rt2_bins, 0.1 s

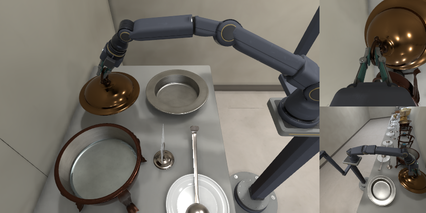R 826 -125 275, 58 -11 -81, -81 4 -58, 11. Camera 550 467 773, 7 -64 -76, -100 -5 -5

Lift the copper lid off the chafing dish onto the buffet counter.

0 128 127 113 128 129 128 255
